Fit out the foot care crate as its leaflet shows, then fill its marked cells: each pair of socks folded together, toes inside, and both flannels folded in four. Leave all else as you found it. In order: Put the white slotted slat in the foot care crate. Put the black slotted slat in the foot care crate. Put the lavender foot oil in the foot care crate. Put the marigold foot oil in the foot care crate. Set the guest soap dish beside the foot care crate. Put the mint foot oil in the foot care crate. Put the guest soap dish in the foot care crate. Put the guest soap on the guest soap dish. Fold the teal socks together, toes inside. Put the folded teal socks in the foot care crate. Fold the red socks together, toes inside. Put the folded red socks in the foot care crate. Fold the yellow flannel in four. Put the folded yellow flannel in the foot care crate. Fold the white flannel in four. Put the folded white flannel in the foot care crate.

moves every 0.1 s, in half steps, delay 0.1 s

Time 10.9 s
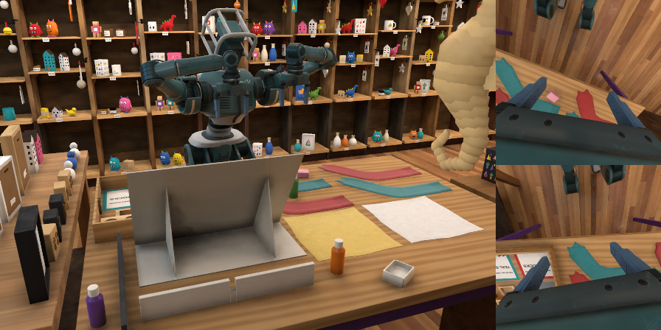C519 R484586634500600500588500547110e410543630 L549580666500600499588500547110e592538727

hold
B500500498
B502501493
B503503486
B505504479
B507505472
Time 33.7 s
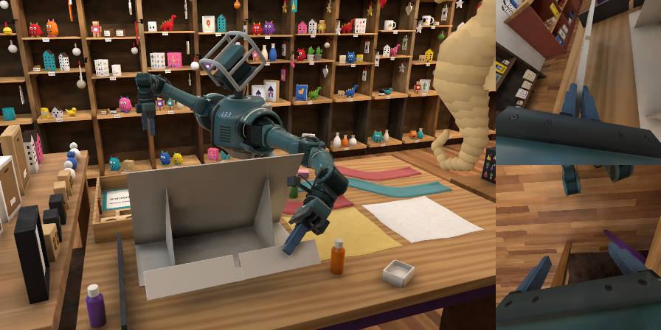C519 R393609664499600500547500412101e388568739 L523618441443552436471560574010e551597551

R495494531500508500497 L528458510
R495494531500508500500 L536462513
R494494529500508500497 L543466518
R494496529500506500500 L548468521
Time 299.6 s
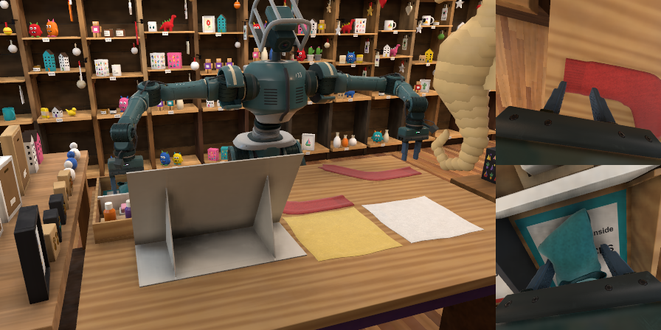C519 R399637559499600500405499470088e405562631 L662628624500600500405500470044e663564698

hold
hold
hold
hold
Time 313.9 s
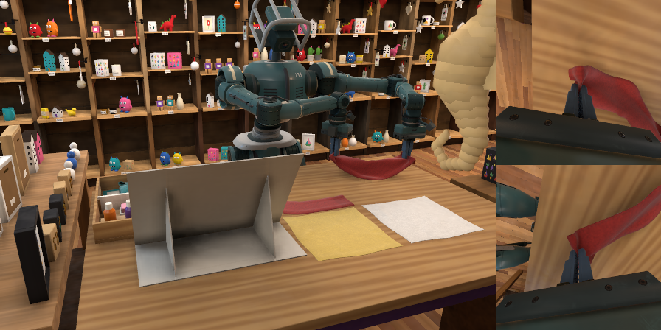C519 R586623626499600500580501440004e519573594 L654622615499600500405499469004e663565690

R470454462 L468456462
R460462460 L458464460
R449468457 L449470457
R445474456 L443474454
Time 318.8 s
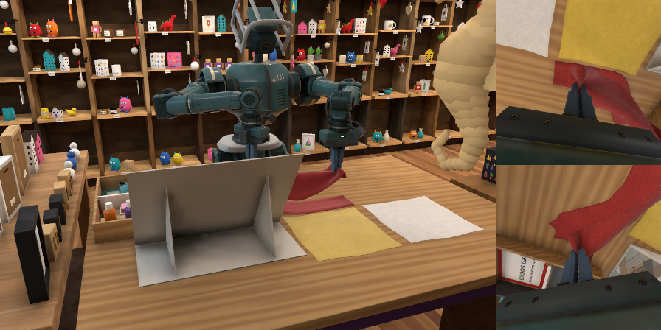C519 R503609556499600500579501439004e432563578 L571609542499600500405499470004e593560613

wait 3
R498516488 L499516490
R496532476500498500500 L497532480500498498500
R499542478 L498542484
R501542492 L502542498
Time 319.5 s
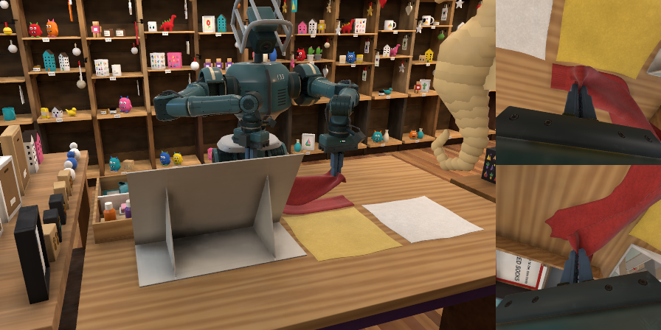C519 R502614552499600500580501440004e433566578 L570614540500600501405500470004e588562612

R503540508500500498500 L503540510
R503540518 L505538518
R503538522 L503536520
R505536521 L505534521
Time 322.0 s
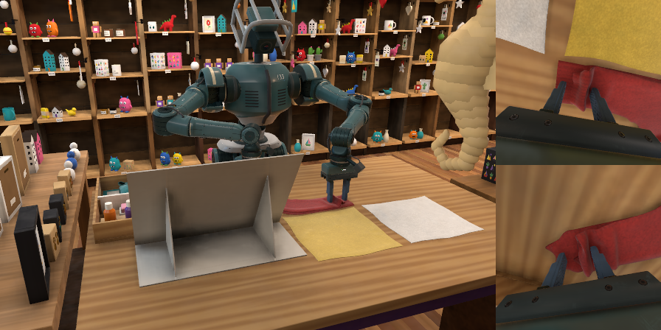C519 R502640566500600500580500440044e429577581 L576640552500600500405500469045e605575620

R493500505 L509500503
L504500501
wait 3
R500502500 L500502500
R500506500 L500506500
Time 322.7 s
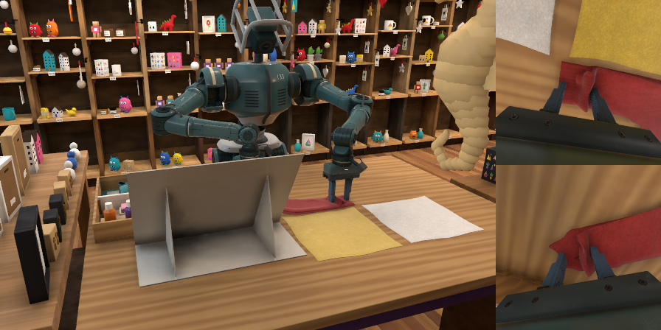C519 R501640566500600500580500440044e428577582 L577640553500600500405500469045e606575621

R500508500 L500508500
R500508500 L500510500
R502510498 L496510499
R507508495502500500485 L491510497500500500485
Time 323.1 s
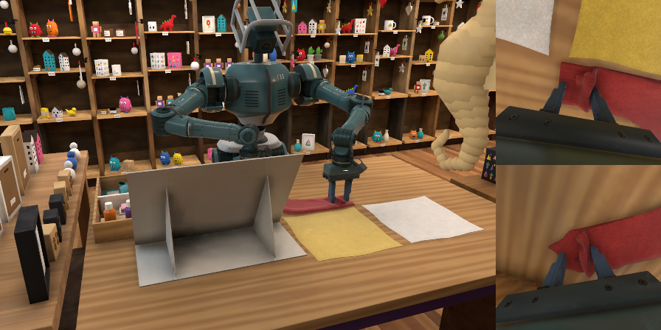C519 R501641566500600499580500440044e428578582 L577640552500600500405500469044e606576621

R511508492 L487510496
R513508490502500500472 L485508496502500500472
R511508492 L487508496
R511508492500500502490 L487510496502500498490
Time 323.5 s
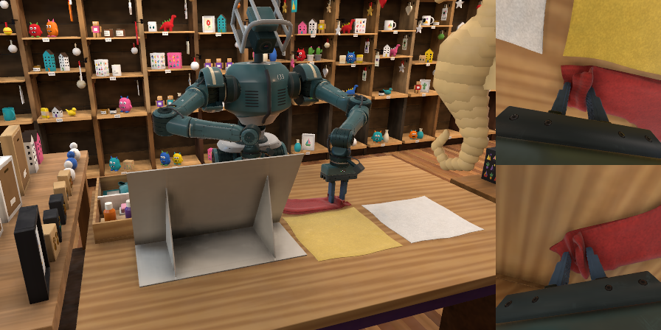C519 R503641565501600500580499440024e430578581 L575640552499600499405499469025e604576620

R507508495500500502492 L491508497500500498492
R504508497500500502493 L494508499500500500493
R502508498502500502493 L498510500502500500493
hold
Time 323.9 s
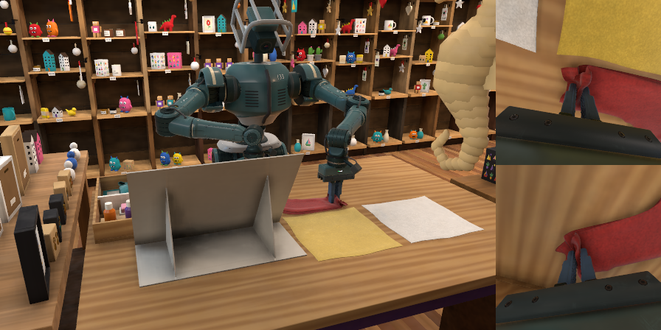C519 R505641564500600499580499440007e432578580 L573640551500600499405499469008e602576619

hold
hold
R498508500500500500500
L500508502
hold
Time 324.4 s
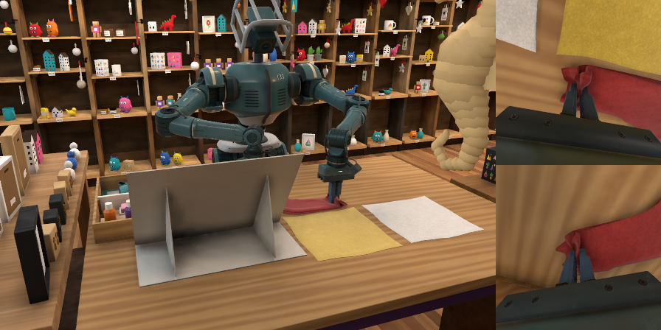C519 R505641563500600499580499440007e432578580 L573640551500600500405500469008e602576619

L500510500
hold
hold
L500510500500500500500
hold
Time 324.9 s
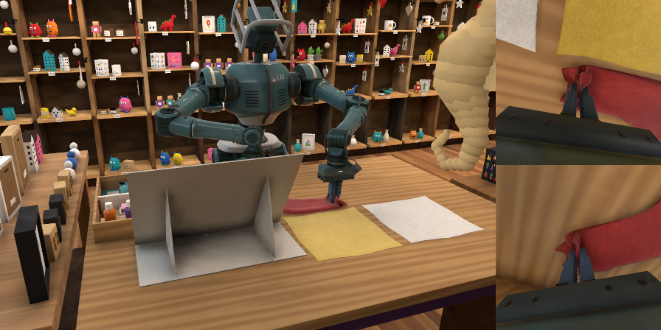C519 R505641564500600499580499440007e432578580 L573640551500600500405500469008e602576619

hold
L500508502
hold
L500510500
hold
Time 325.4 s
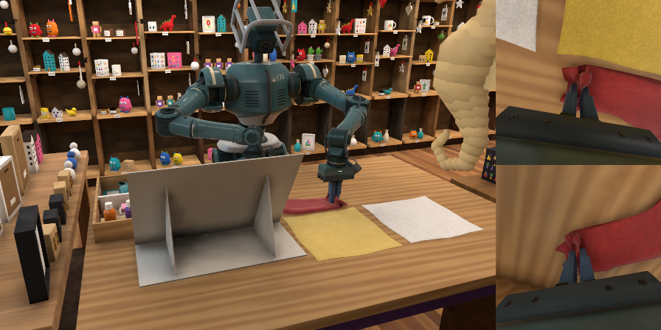C519 R505641564500600499580499440007e432578580 L573640551500600500405499469008e602576619

hold
hold
hold
R498510500
hold
R498508500
hold
hold
hold
L500508500
hold
hold
L500510500
hold
hold
hold
hold
hold
hold
R498510500
hold
R498508500
L500508500
hold
L500510500
hold
hold
hold
hold
hold
R498510500
hold
R498508500
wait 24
R506488497502498502500
R511468494502496502500
R521458491500494500500
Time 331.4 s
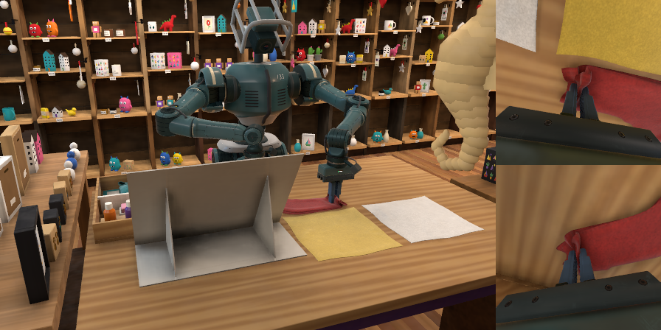C519 R505639563500600500580500441007e432578580 L573640551500600500405500469008e602576619

R525462488500494500500
R528466488500492500500
R532470485500490500500
R536474483500488500500
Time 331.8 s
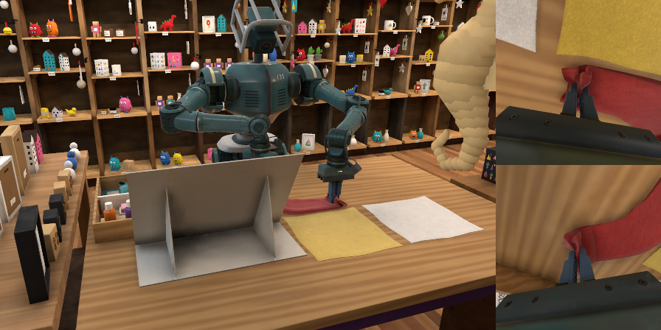C519 R512630560500600500584500446007e438574577 L573640551500600500405500469008e602576619

R537478480500488500500
R539484480500488500500
R541490480500488500500
R541496480500486500500
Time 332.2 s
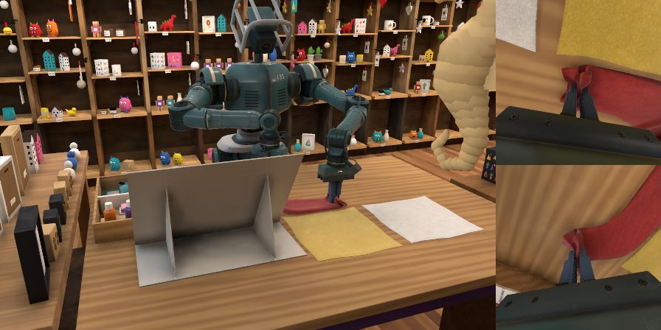C519 R519627557500600500588500452007e445572576 L573640551500600500405500469008e602576619

R541500480500486500500
R539506480500488500500
R538510482500488500500
R536516483500488500500
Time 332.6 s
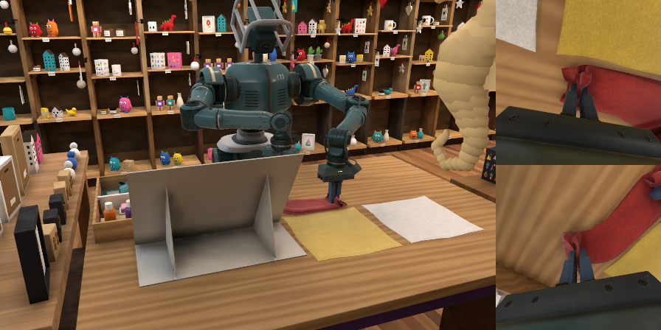C519 R528627552499600500592501462007e457572574 L573640551500600500405500469008e602576619

R534522483500490500500
R530526485500492500500
R526530486500492500500
R521536489500492500500
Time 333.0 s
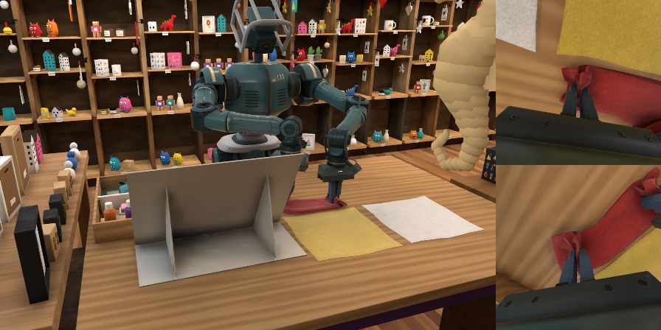C519 R534631550499600500595501467007e463573575 L573640551500600500405500469008e602576619

R515538492
R509524495
hold
hold
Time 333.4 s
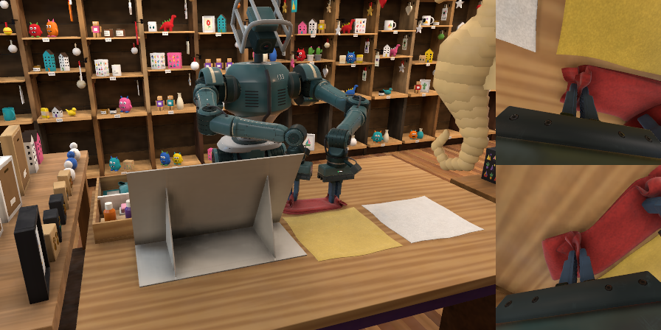C519 R537637548499600500595501470007e468576576 L573640551500600500405500469008e602576619

R500502500500498500500
hold
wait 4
R502502498
hold
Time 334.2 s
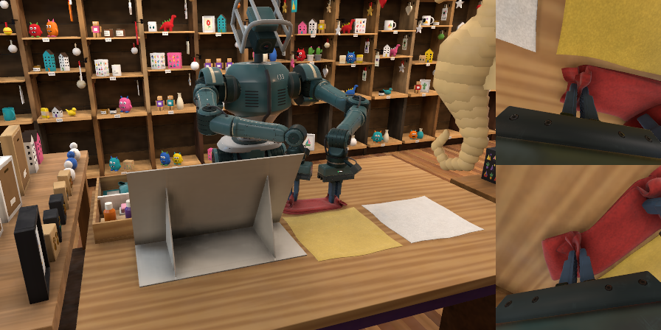C519 R537637548499600500596501471007e468576576 L573640551500600500405500469008e602576619

hold
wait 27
R500500500500500500515
hold
hold
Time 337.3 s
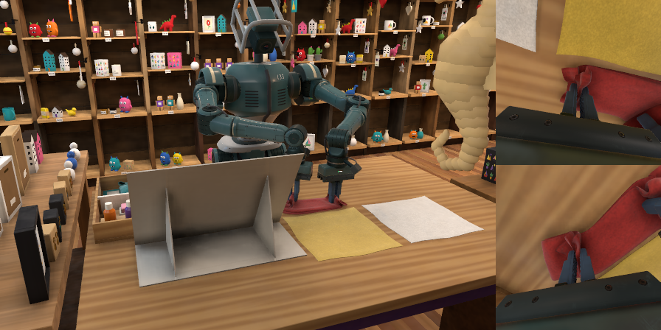C519 R537637548499600500596501471017e468576576 L573640551500600500405500469008e602576619

hold
R500500498500500500509
hold
R500498498500500500503
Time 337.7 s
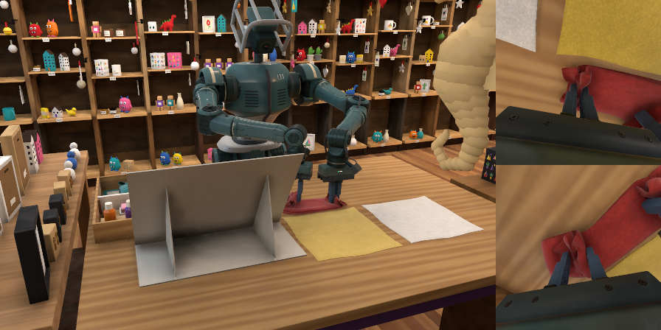C519 R537637548499600500596501471031e468576576 L573640551500600500405500469008e602576619

R502494500
R502488500
R500476500
R496462501500500500505
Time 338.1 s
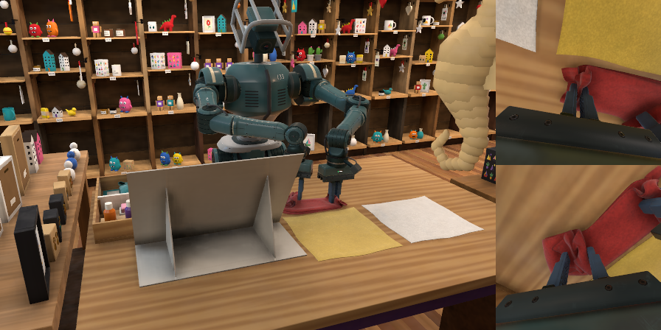C519 R537634548499600500596501471033e468575575 L573640551500600500405500469008e602576619

R494454499
R492456499502500500505
R482464499502508500500
R471472496500518500506
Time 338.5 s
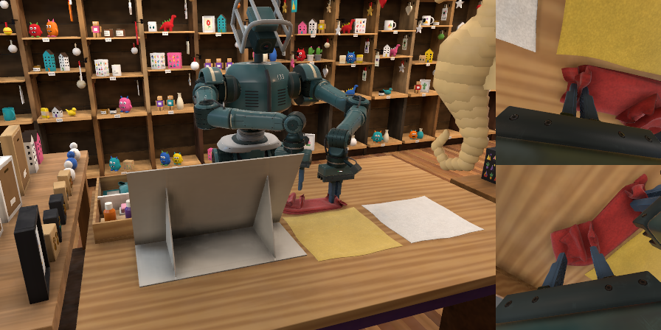C519 R535625548499600500595501469043e465570575 L573640551500600500405499469008e602576619

R459482496500526500500
R453488495500532500506
R448492494500534500500
R448492492500534500506
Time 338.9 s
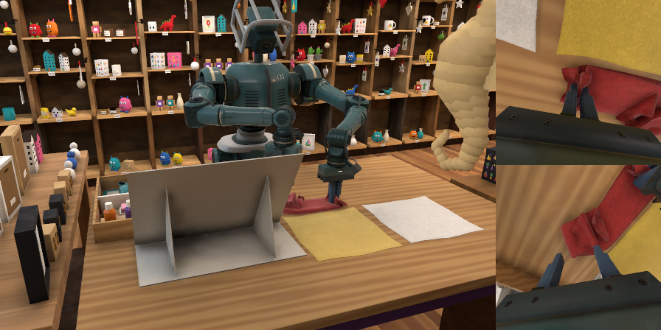C519 R525622547500600500586500449055e455569574 L573640551500600500405499469008e602576619

R446492492500534500500
R447492494500532502506
R448494494500532502500
R448492494500534500506
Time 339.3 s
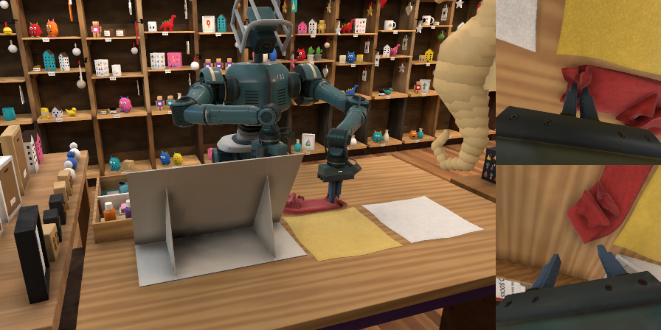C519 R514620546499600500571500430067e445569575 L573640551500600500405499469008e602576619

R447492494500534500500
R447492494500534500506
R448492494500532500500
R448492494500532500506
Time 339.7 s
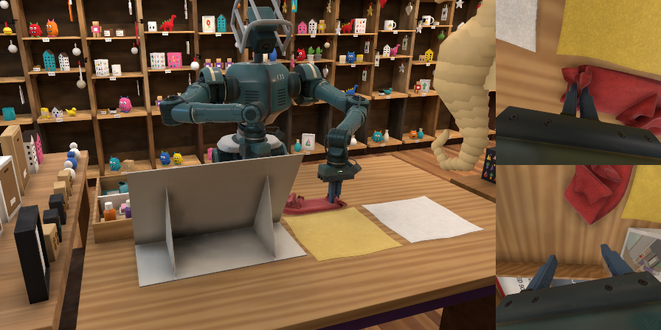C519 R504618545500600500554500416079e437568577 L573640551500600500405499469008e602576619

R448494494502534500500
R447494494502534500506
R447492494500532500500
R448492494500532502507
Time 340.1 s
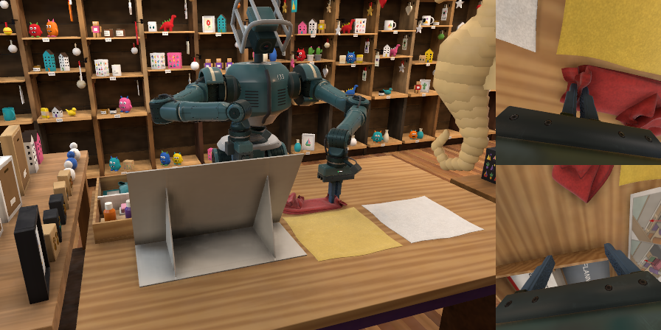C519 R491616543500600500529500404091e426568581 L573640551500600500405499469008e602576619

R448492492500534502500
R448492494500534500506
R447492494500534500500
R448492494500532500506
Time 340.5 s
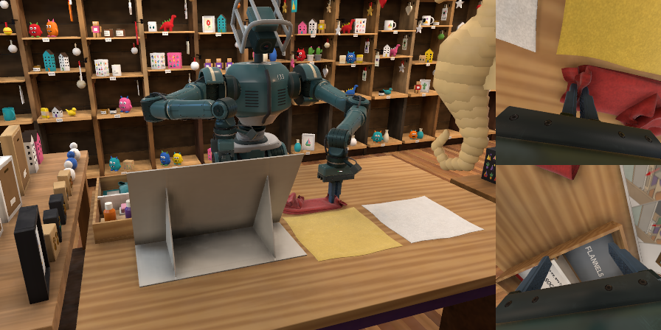C519 R480614542500600500504500400104e419567585 L573640551500600500405500469008e602576619

R448492494500532500500
R448492494500532500500
R463496495500522500500
R486500498500510500500
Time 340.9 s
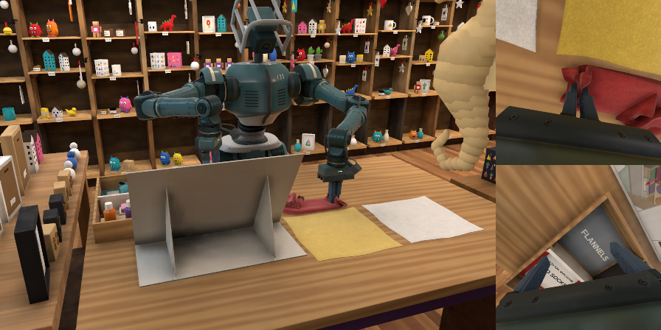C519 R470613541501600500483500401110e412566589 L573640551500600500405500469008e602576619

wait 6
R500500498
hold
hold
hold
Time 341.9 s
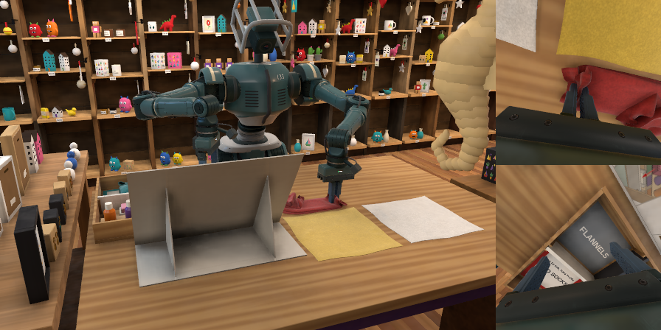C519 R470613541500600500482500402110e412566589 L573640551500600500405500469008e602576619

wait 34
L494486501500504500500
L484464502500506500500
L476454500500510498500
L470454500500512498500
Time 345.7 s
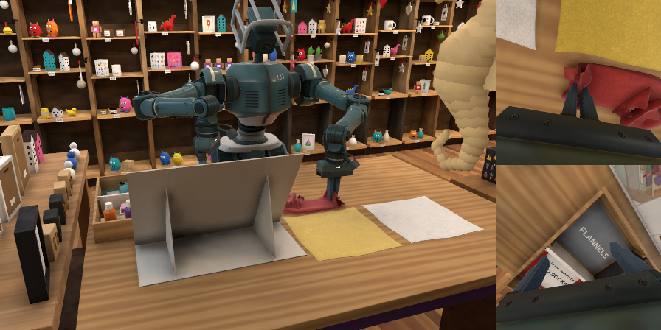C519 R470613541500600500482500402110e412566589 L570634551500600500404500473008e602573618

L466460501500514500500
L462464500500514500500
L458468500502516500500
L454470501500518500500
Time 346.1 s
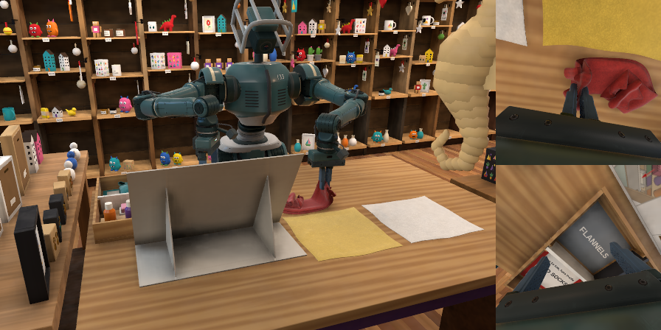C519 R470613541500600500482500402110e412566589 L562627551500600500401500483007e598569616

L452474501500520500500
L448480502500520500500
L448486502500520500500
L448490502500520500500
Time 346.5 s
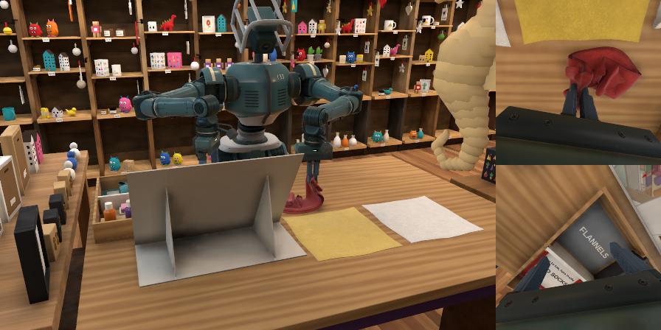C519 R470613541500600500482500402110e412566589 L551622551500600500400500498007e592567613

L447496500500520500500
L447500500500520500500
L450506501500520500500
L454512501500518500500
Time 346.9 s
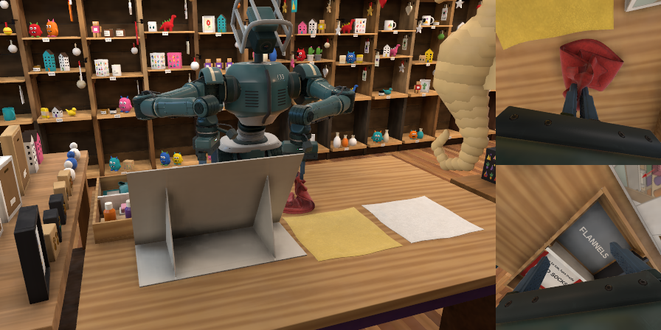C519 R470613541500600500482500402110e412566589 L540622551501600500401500512007e584567611

L456518501500518500500
L460522502500516500500
L464526501500514500500
L468530501498512500500
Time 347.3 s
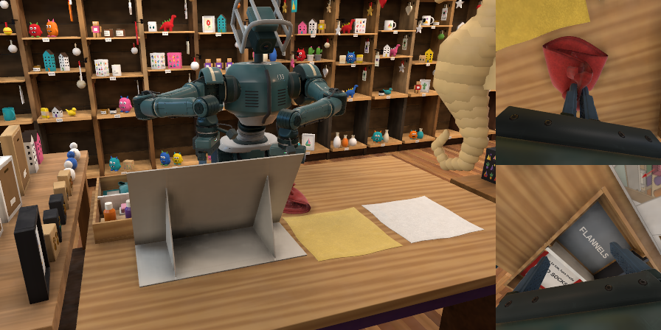C519 R470613541500600500482500402110e412566589 L532626552501600500403501524007e577569610

L474536500498510500500
L480538501500508502500
L490526499
L496510501500502500500
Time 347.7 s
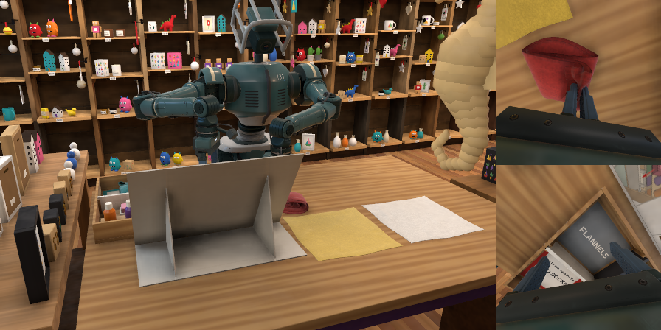C519 R470613541500600500482500402110e412566589 L527633552500600500404500529007e574572610

hold
hold
L500498500500500500513
hold
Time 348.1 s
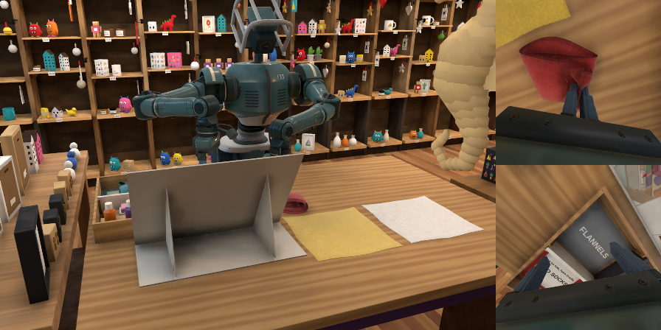C519 R470613541500600500482500402110e412566589 L527633552500600500404500530013e573572610

hold
hold
L500500498500500500510
L496502501
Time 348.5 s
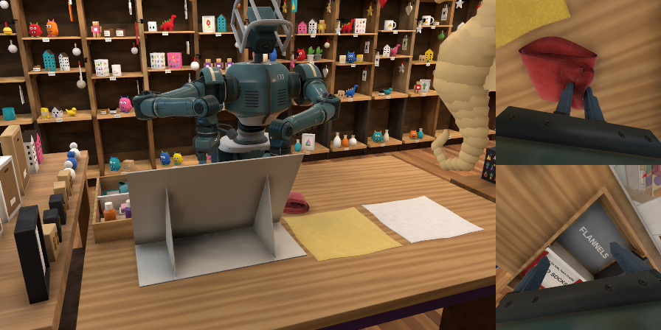C519 R470613541500600500482500402110e412566589 L527633552500600500404500530029e573572610

L492502503500500500504
L486502504
L481502505
L475502508
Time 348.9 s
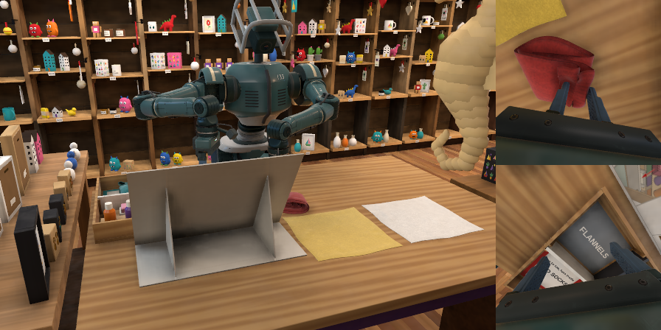C519 R470613541500600500482500402110e412566589 L524634552500600500404500530033e571572610

L473500510
L473496510
L475490508
L482472505
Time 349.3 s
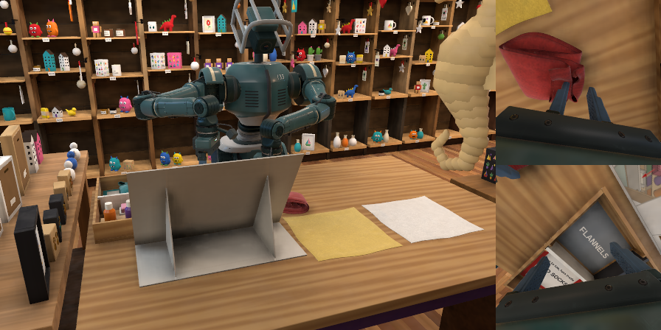C519 R470613541500600500482500402110e412566589 L519633554500600500404500530033e568572610

L492454501
L502448500
L510456501500496500500
L522470499500484500500
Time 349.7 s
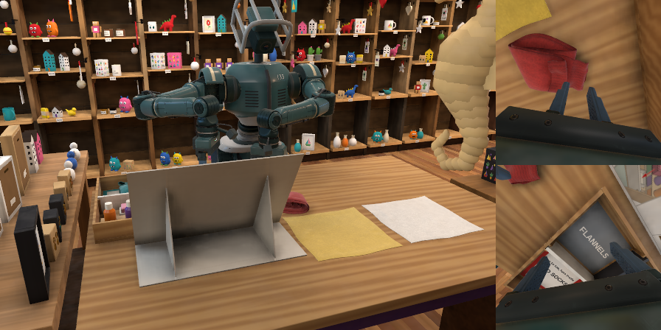C519 R470613541500600500482500402110e412566589 L519623554500600500404500529033e569567609

L532482497500472500500
L542492496500466500500
L546498495502466500500
L548500495502466500500
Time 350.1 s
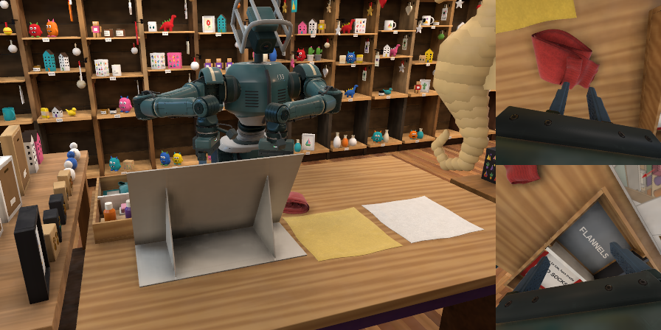C519 R470613541500600500482500402110e412566589 L527621554500600500400500507033e576566610

L546500495500466500500
L546500495500464500500
L546500497500464500500
L546500497500466500500
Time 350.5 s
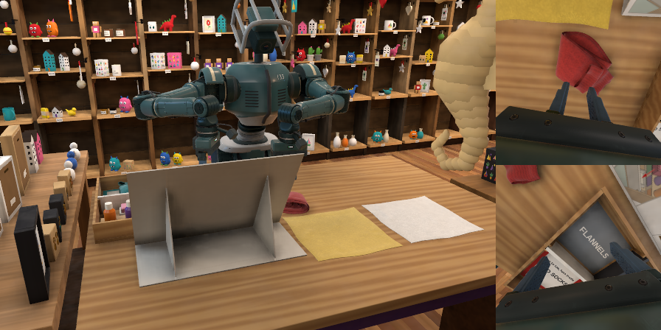C519 R470613541500600500482500402110e412566589 L536620553500600500402500481033e583566611

L546498495500466500497
L546498495500466500500
L548500495500466500500
L548500495500466500500
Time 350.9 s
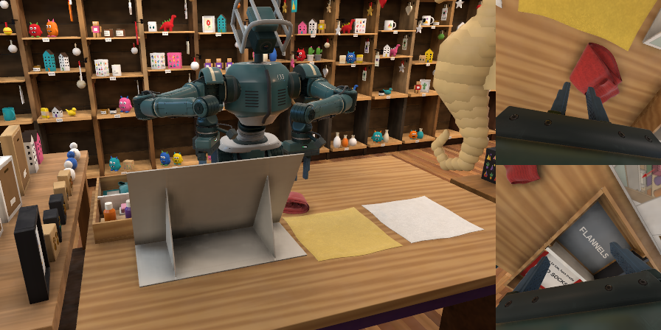C519 R470613541500600500482500402110e412566589 L546620552500600500410500457030e590566613

L546500495502466500500
L546500495502466500500
L548500495500464500500
L544500495500464500500
